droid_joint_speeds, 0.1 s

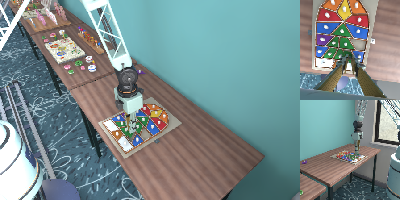R joints 19 39 126 -1 15 -17, 606 -197 75, 0 0 -100, -1 -100 0, 13. Torso joints 154. Base. Camera 278 -800 863, 45 60 -66, 80 -60 0

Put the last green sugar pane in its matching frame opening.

[0.00, 0.14, -0.01, 0.00, -0.13, 0.00, 0.93, 0.000, 0.000, 0.000, 0.00]
